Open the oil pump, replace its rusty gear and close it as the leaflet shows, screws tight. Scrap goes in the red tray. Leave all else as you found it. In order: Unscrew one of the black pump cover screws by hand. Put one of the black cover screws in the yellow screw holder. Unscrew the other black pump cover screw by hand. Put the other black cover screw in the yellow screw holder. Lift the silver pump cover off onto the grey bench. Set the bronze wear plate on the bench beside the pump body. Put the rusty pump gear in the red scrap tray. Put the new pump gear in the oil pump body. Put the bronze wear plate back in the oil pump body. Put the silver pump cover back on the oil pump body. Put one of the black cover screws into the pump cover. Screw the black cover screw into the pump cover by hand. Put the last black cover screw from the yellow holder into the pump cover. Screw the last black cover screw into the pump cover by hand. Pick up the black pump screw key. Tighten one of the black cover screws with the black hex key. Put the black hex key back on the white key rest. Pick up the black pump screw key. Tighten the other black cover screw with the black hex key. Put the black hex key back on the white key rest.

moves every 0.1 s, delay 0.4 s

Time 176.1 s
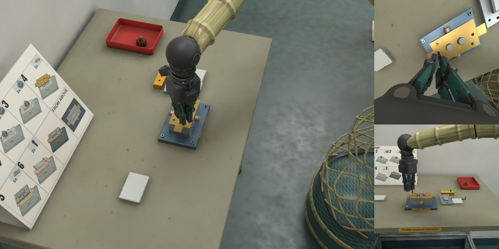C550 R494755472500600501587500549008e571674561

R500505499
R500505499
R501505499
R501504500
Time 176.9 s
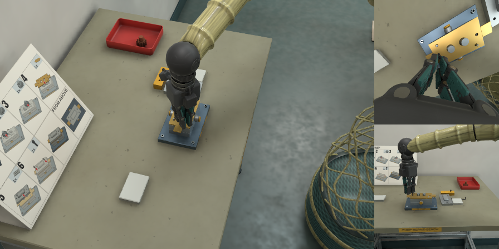C550 R494760472500600501587499549008e570676561

hold
hold
hold
hold
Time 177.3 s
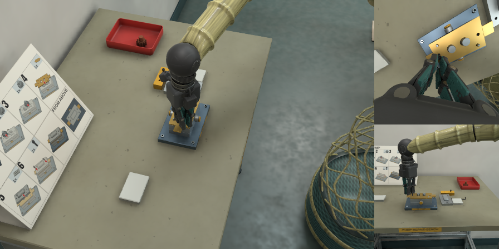C550 R494760472500600501587500549008e570676561

R501497501
R501494501
R501490501
R500485502500500500500
R499479507500496500500
R498480513500491500500
R493479527500483500500
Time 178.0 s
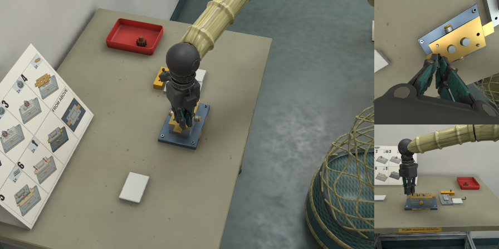C550 R494760472500600500587500549008e570676561

R491475540500475500500
R490477549500469499500
R488484554500466499500
R487493555501464500500
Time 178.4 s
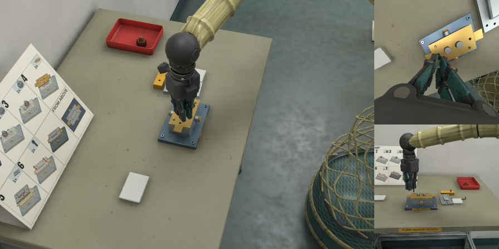C550 R494753475500600500584500555008e571673564

R487499556501464500500
R488507556501464500500
R488517554500465499500
R489530547500470499500
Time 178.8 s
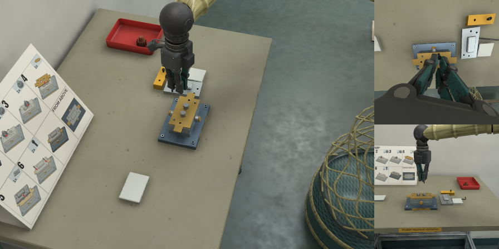C550 R489744495500600500552500585008e571672582

R491539539501475500500
R494540530501480500500
R496534522500485500500
R497525513500491501500
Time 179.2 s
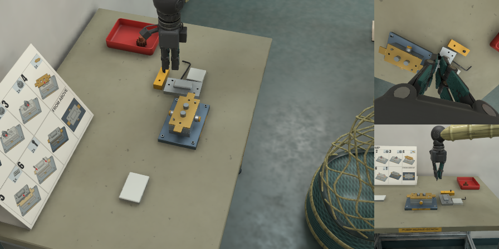C550 R483747519500600500501500600008e570678601

R499515505
R501507500
R501502499500500500500
R500500499
